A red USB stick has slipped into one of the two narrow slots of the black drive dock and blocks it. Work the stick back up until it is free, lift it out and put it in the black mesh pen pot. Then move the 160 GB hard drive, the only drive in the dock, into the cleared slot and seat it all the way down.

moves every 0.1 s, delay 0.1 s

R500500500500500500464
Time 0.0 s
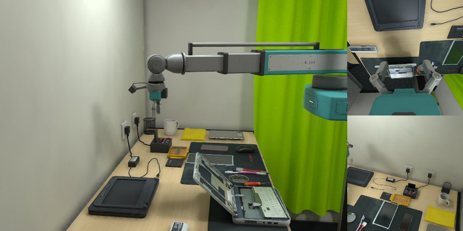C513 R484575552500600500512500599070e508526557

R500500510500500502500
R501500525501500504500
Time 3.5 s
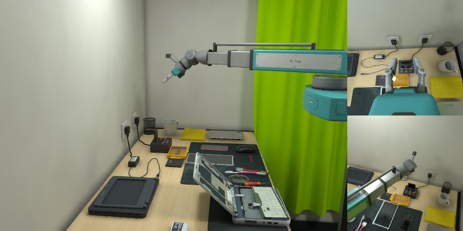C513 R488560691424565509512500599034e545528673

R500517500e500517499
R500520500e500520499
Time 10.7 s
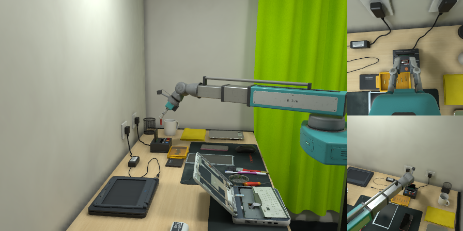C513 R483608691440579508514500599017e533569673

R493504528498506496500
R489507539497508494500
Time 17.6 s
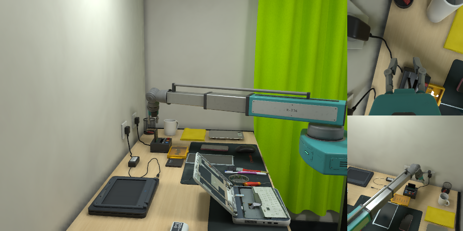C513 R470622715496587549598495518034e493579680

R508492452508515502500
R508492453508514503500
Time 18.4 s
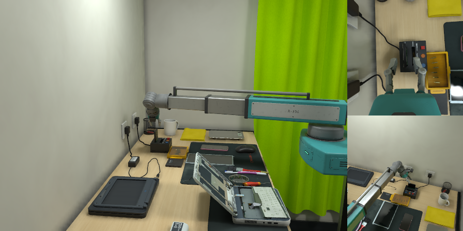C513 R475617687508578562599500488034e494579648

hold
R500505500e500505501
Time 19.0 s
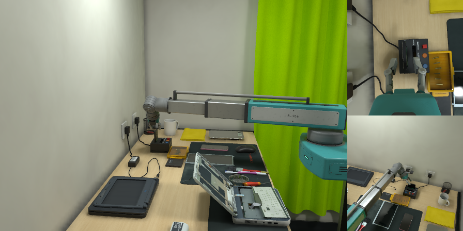C513 R475625687507579561599500488034e494587649

R500515500e500516500
R500506500
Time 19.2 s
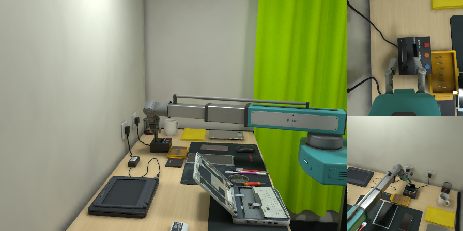C513 R475629687508579561599500488034e494589649

hold
hold
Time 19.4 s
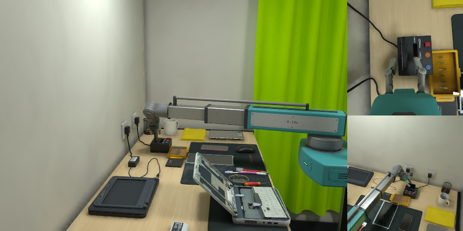C513 R475629687508579561599500488034e494591648

hold
R500501500499500500500
R500506501495500501500
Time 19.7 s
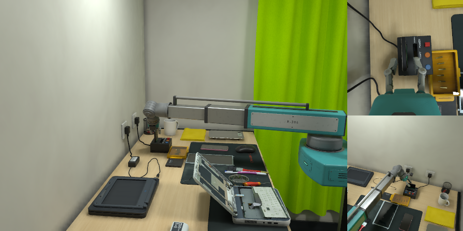C513 R475629687508579561599500488034e494591648

R501510503490500501500
R501512504486500502500
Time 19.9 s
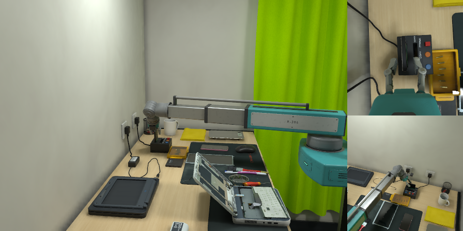C513 R475631687507582557599500488034e494591652

R500512504484500502500
R500512504484500502500
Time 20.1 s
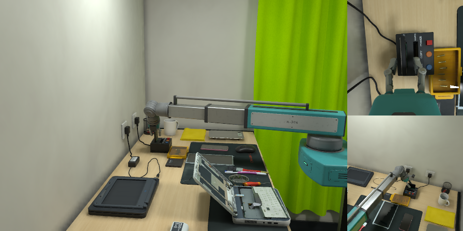C513 R475633688506586550599500488034e495591654

R500512504484500502485
R501510504483500502500
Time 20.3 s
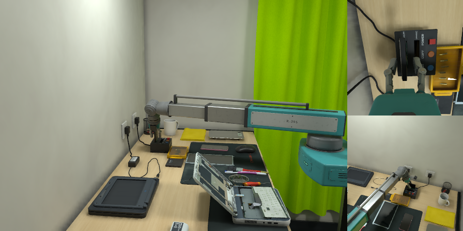C513 R475636689505593537599500488034e495591662

R501507504483500503500
R501505504483500503500
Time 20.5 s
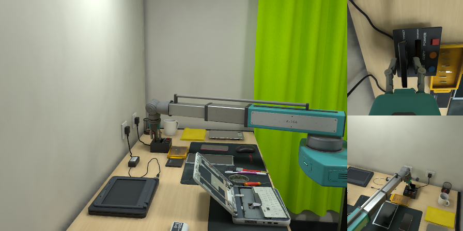C513 R475638690503597524599500488027e496591669

R501503504484499502500
R500502504487499501500
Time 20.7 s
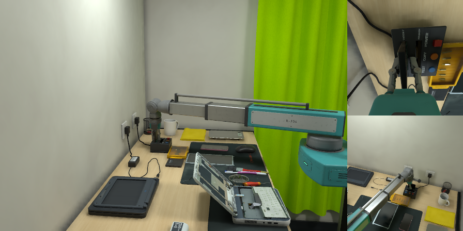C513 R475639691501599512599500488019e496591675

R500501502490500501500
hold
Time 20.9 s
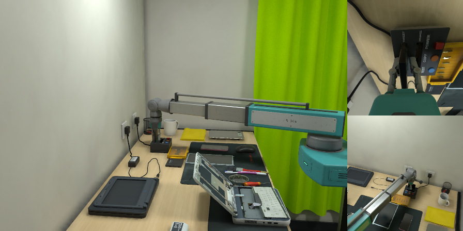C513 R475640691501600503599500488019e496591679

hold
hold
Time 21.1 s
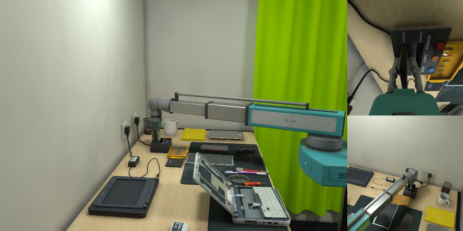C513 R475640691500600500599500488019e496591679

hold
R500501500
R500502500
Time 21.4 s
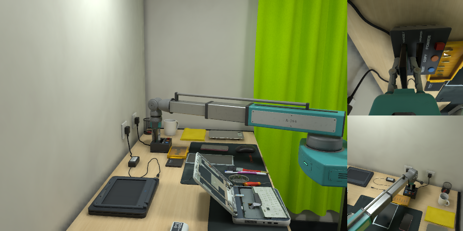C513 R475640691500600500599500488019e496591679

R500503500
R500503500
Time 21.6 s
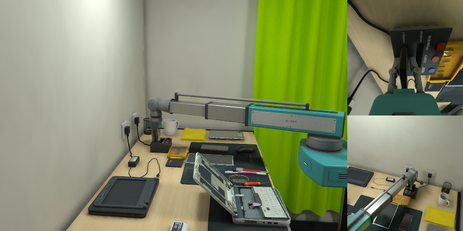C513 R475640691500600501599500488019e496591679

R500500500e500499500
hold
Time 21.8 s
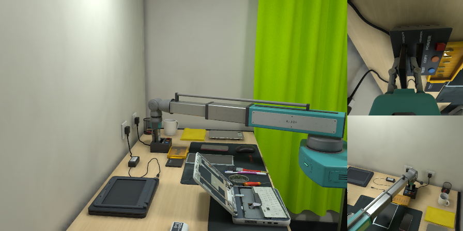C513 R475640691500600501599500488020e496592679

hold
hold
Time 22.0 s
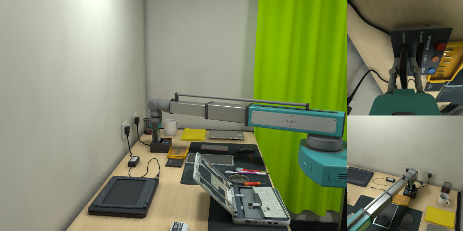C513 R475640691500600500599500488019e496591679

hold
R500500500500500500490
R500500500500500500490
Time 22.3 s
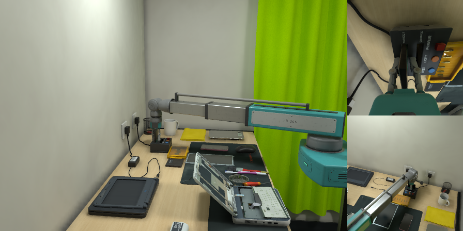C513 R475640691500600500599500488019e496591679

R500500500500500500491
R500500500500500500487
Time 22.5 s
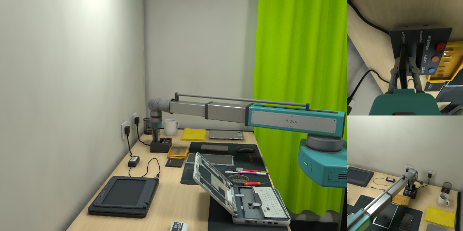C513 R475640691500600500599500488010e496591679

hold
hold
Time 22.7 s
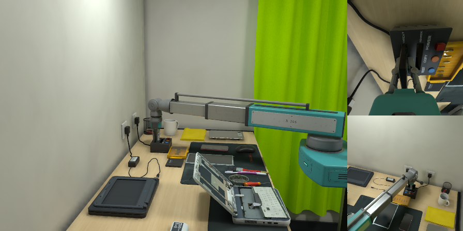C513 R475640691500600500599500488010e496591679

hold
hold
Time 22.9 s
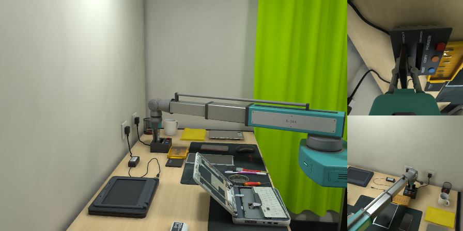C513 R475640691500600500599500488009e496591679

R500500500502500500500
R500500500504500499500
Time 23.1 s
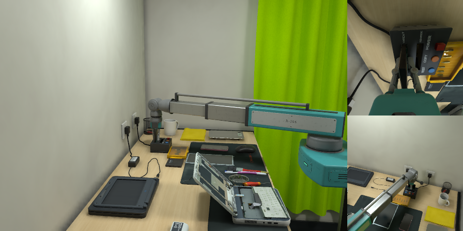C513 R475640691500600501599500488009e496591679

R500499499506500499500
R500499499508500499500
